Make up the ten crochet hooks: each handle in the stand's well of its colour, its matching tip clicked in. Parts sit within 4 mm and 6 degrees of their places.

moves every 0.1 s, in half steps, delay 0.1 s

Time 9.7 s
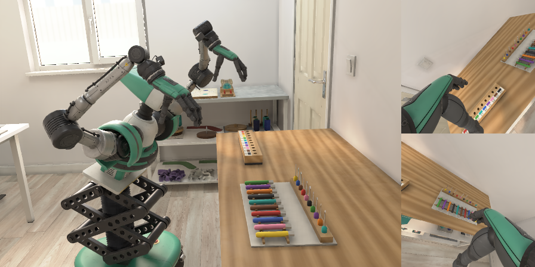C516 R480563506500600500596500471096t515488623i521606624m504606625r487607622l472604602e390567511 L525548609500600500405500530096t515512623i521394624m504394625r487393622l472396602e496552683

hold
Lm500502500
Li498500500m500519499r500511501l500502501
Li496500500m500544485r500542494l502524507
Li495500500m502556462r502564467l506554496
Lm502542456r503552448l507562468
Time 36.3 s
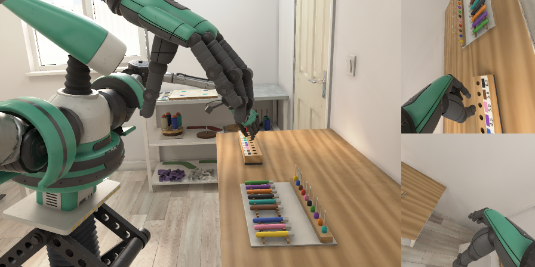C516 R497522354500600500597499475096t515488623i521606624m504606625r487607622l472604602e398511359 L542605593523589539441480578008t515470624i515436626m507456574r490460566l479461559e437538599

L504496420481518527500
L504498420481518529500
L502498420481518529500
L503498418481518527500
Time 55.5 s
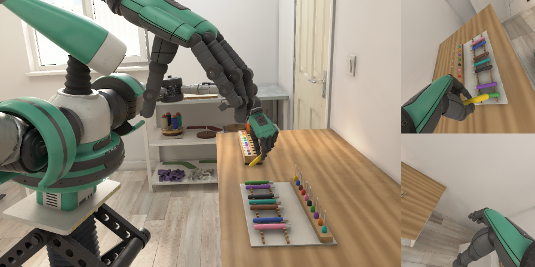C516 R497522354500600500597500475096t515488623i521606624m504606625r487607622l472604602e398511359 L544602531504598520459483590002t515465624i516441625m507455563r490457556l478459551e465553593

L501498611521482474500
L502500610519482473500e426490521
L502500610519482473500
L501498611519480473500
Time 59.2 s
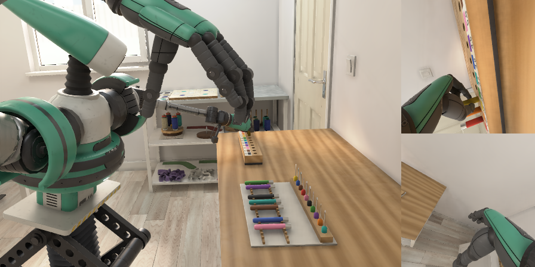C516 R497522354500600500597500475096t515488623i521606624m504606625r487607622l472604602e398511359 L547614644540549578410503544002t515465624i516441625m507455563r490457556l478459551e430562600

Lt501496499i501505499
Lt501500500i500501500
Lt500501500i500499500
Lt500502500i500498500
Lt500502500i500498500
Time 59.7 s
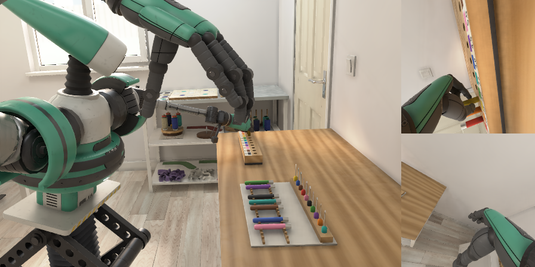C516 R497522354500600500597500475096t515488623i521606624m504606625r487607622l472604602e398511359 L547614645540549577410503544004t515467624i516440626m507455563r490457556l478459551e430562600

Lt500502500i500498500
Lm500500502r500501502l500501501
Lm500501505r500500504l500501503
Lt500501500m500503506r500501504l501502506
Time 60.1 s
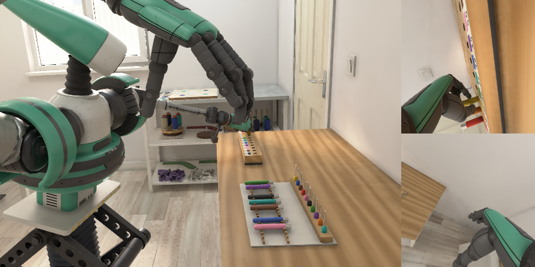C516 R497522354500600500597500475096t515488623i521606624m504606625r487607622l472604602e398511359 L547614644540549577410503544007t515469624i516438626m507455563r490457556l478459551e430562600

Lm500501506r500502506
L496496494i500499500r500502505l500501502
L490490486m499499504r500501504l500500502
L483482470m499499503
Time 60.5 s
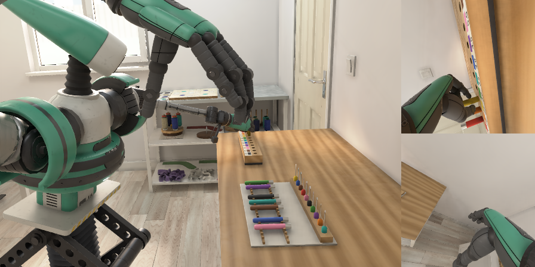C516 R497522354500600500597500475096t515488623i521606624m504606625r487607622l472604602e398511359 L547614644540549577410503544007t515469624i516437626m507457570r490460563l479461556e429562600

L478472451499502502500m500500502r500500502
L476468431495506509500m500500502l501500502e465472497
L481472414487512517500e482438502
L488480406482518525500e501418503
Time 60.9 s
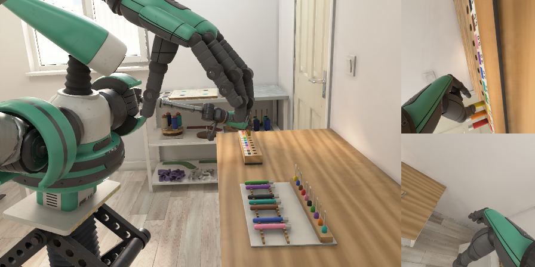C516 R497522354500600500597500475096t515488623i521606624m504606625r487607622l472604602e398511359 L544609636540550577411502545008t515469624i516436626m506456573r490460565l478461558e423559599

L494488406481520529500l500500501
L500492415481520529500
L502496420481520529500
L502496426481520529500
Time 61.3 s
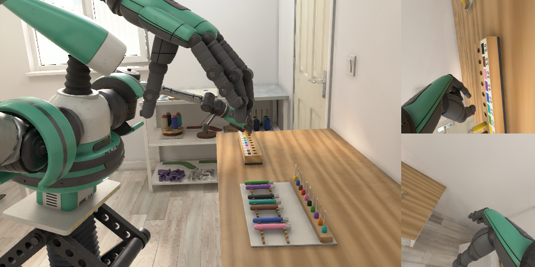C516 R497522354500600500597500475096t515488623i521606624m504606625r487607622l472604602e398511359 L541606617539565565417493556008t515469624i516436626m506457574r490460566l479461559e425543599

L502496430481520529500e529502502
L504496433481520529500e528516504
L505494436481520529500
L502494437481520529500
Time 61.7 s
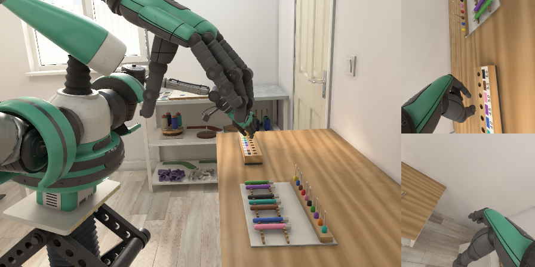C516 R497522354500600500597499475096t515488623i521606624m504606625r487607622l472604602e398511359 L541605601532580550429485569008t515469624i516436626m506457574r490460566l479461560e431542600

L502496437481520529500
L504496437481520527500
L505496440481518527500
L505496440481518529500
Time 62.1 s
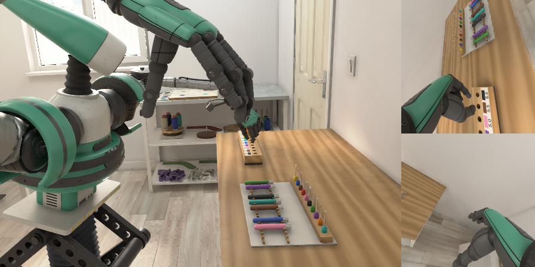C516 R497522354500600500597499475096t515488623i521606624m504606625r487607622l472604602e398511359 L542605585519593532446482582008t515469624i516436626m506457574r490460566l479461560e440545600

L503498439481520529500
L504498437481520527500
L504498437483520528500
L505498436482520530500
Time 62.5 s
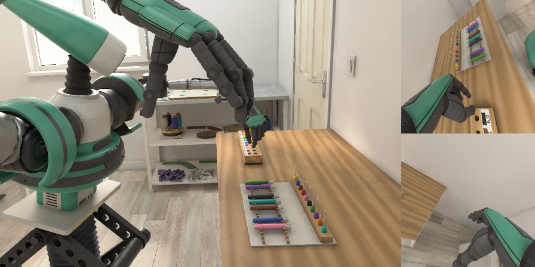C516 R497522354500600500597499475096t515488623i521606624m504606625r487607622l472604602e398511359 L542605571502598517462485591008t515469624i516436626m506457574r490460566l479461560e453550598

L506498434482518530500
L506498432481518527500
L505500429481520527500
L504504427481520529500
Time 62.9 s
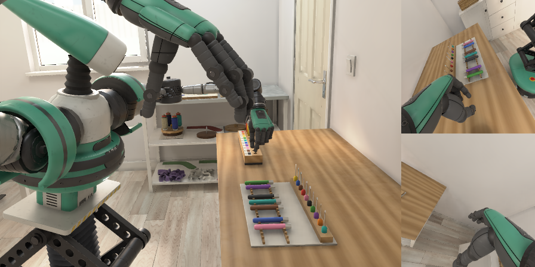C516 R497522354500600500597499475096t515488623i521606624m504606625r487607622l472604602e398511359 L542604557483598505478491597008t515469624i516436626m506457574r490460566l479461560e467555592

L504508420482520530500e568520450
L505516417483518528500
L505526412484518526500
L503538424485516522500
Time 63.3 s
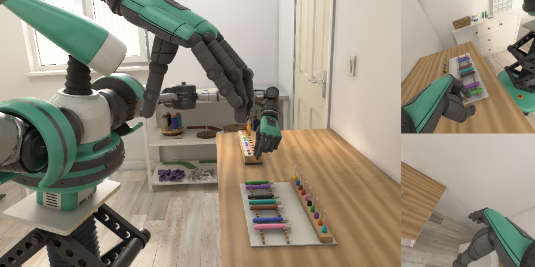C516 R497522354500600500597500475096t515488623i521606624m504606625r487607622l472604602e398511359 L543606540463593496493501600008t515469624i516436626m506457574r490460566l479461560e482560582

L501548445490510515500
L500546470495506509500
L499536487
L499524497
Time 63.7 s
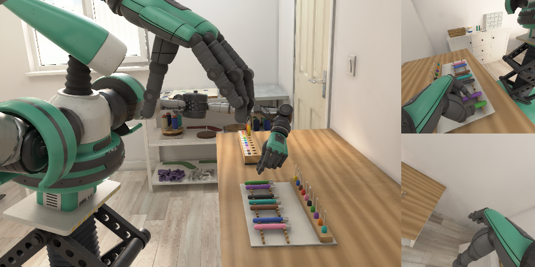C516 R497522354500600500597500475096t515488623i521606624m504606625r487607622l472604602e398511359 L543614528451587493502509600008t515469624i516436626m506457574r490460566l479461560e490567571

L500514500
L500506500
L500502500
hold
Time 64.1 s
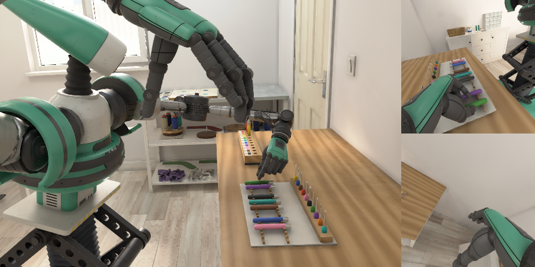C516 R497522354500600500597499475096t515488623i521606624m504606625r487607622l472604602e398511359 L543618527451587493502509600008t515469624i516436626m506457574r490460566l479461560e490568570

hold
L500510500
L503518499499498497500
L503524499
L500522500
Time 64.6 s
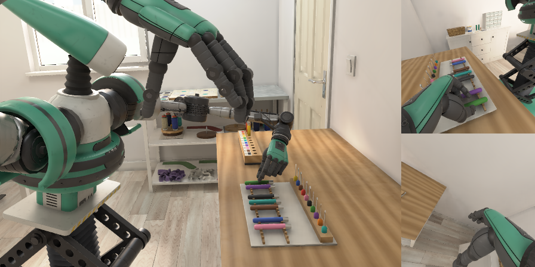C516 R497522354500600500597500475096t515488623i521606624m504606625r487607622l472604602e398511359 L543620527452587493501509600008t515469624i516436626m506457574r490460566l479461560e490569570

L500516500
L500508500
hold
hold
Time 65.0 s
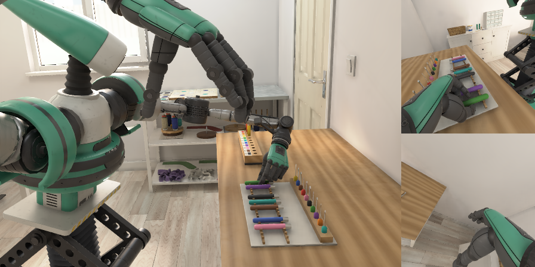C516 R497522354500600500597500475096t515488623i521606624m504606625r487607622l472604602e398511359 L543624527452587492501510600008t515469624i516436626m506457574r490460566l479461560e490570569

L500500500
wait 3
Lt500495500i500506500
hold
Li500507500
Lt499500500
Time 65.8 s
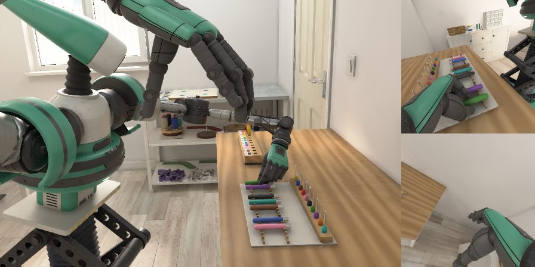C516 R497522354500600500597500475096t515488623i521606624m504606625r487607622l472604602e398511359 L543624527452587492501510600003t515467624i516440626m506457574r490460566l479461560e490570569

Lt500496499i501507498r500500499l500500499
Lt501491497i502510496m500500497r500500497l500500497
L499496502t501489497i502510496l501500497
L499488502t501488497i502510497m500500497r500500497
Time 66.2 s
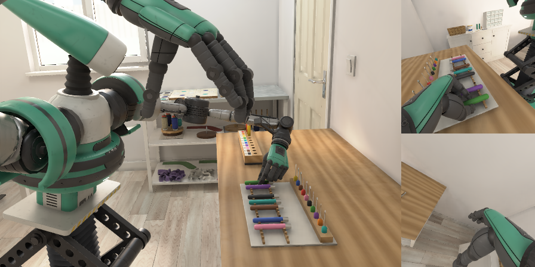C516 R497522354500600500597500475096t515488623i521606624m504606625r487607622l472604602e398511359 L543624527452587492501510600002t515467625i516442626m506457574r490460565l478461559e490570569

L499474502m500500497r500500497l501499498
L499460502m500500497l501499498
L499446515504496495500t501490497i501511496m500500497r500500497l500500498e489472524
L500436534509492488500m500500497r500500497l500500498e474460541
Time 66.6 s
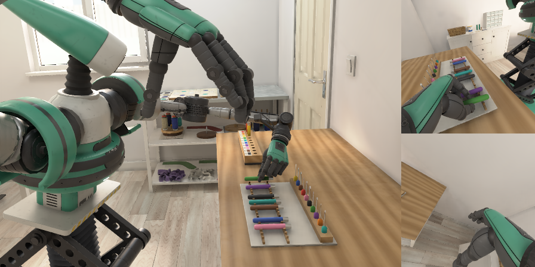C516 R497522354500600500597500475096t515488623i521606624m504606625r487607622l472604602e398511359 L543619527452588492501509600001t515466625i516442626m506456569r490460561l479460555e490569571

L498436557514486480500
L499450572515482476500m500500497r500499497l500499498
L500462581517482472500
L500474581519482473500m500500497l500499498
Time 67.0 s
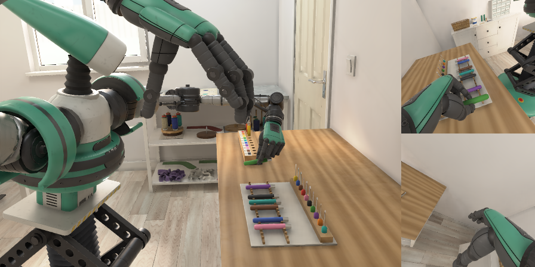C516 R497522354500600500597500475096t515488623i521606624m504606625r487607622l472604602e398511359 L544607538465593496493501600002t515466625i516442626m506456566r490460559l479460553e482561581

L499482577519480473500
L499488572519480473500t502489497m500499498r499499499l500499499
L498492568519480473500
L499492566519482473500
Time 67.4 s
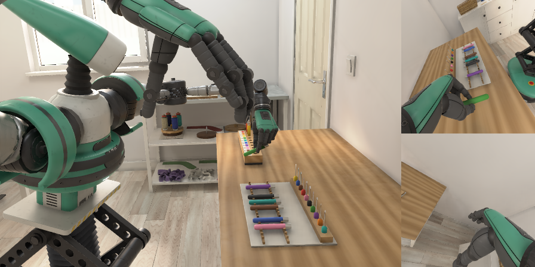C516 R497522354500600500597500475096t515488623i521606624m504606625r487607622l472604602e398511359 L544604553482598505479492598002t515466625i516442626m506456564r490459557l478459551e469555591

L499494566519482473500r500498499
L499496566519480471500
L498498563519480471500
L498498561519482473500
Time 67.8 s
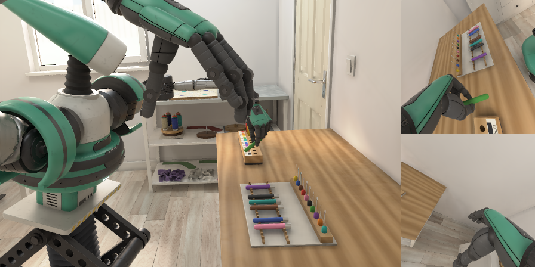C516 R497522354500600500597500475096t515488623i521606624m504606625r487607622l472604602e398511359 L545602567500599517464484592002t515466625i516442626m506455563r490458556l478458551e456551597

L500498562519482473500
L500498562519480473500e448484508
L498500561519480471500e449488506
L500500562519482471500
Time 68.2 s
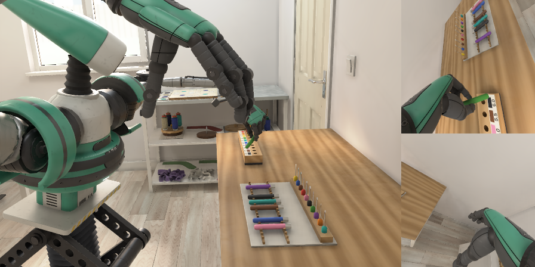C516 R497522354500600500597500475096t515488623i521606624m504606625r487607622l472604602e398511359 L545602583518592534445481581002t515466625i516442626m506455563r490457556l478458551e444546599

L500498564519482473500
L499500566519480473500
L501500566519480471500
L503500567519482471500
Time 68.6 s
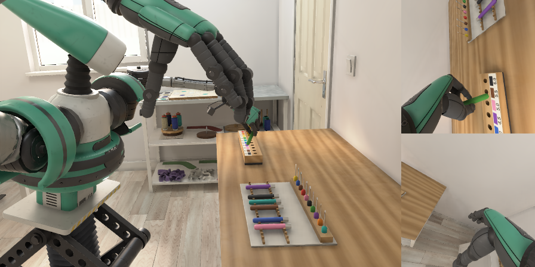C516 R497521354500600500597499475096t515488623i521606624m504606625r487607622l472604602e398511359 L546602596529583548432482572002t515466625i516442626m506455563r490457556l478458551e435543600

L501500573519482473500
L501498577519480473500
L503498582519480471500e482524502
L504500587519482471500e486542503
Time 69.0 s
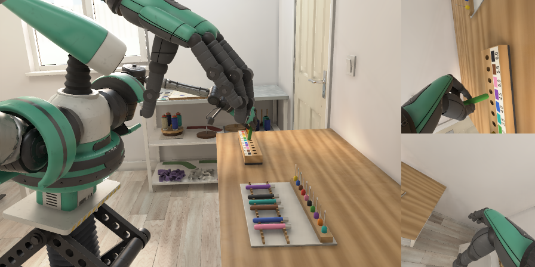C516 R497522354500600500597500475096t515488623i521606624m504606625r487607622l472604602e398511359 L546601613537567565419490557002t515466625i516442626m506455563r490457556l478458551e430541600

L505502585518484475500
L504506574516486480500
L503512555511490487500
L501514532
